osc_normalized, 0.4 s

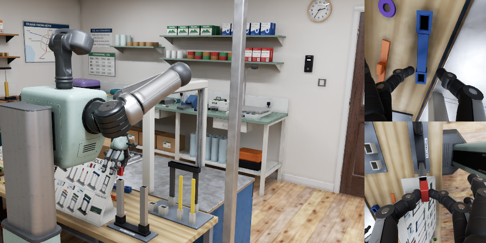R 308 -34 290, -6 0 -100, -100 -1 6, 8, tips 0 -14 144, 23 78 145, 0 11 145, -23 78 145. L 619 288 96, -3 -1 -100, 97 22 -4, 37, tips 0 28 145, 23 -100 132, 0 -27 147, -23 -103 129. Base. Camera -787 -1124 814, 81 56 -20, 57 -82 2

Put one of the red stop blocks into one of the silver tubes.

[0.000, -0.002, 0.000, 0.000, 0.000, 0.000, 1.00, 0.000, 0.000, 0.000, 0.000, 0.000, 0.000, 0.000, 0.000, 0.000, 0.000, 0.000, 0.000, -0.003, 0.016, -0.024, 0.000, 0.000, 0.000, 0.40, 0.000, 0.000, 0.000, 0.000, 0.000, 0.000, 0.000, 0.000, 0.000, 0.000, 0.000, 0.000, 0.000, 0.000, 0.000]
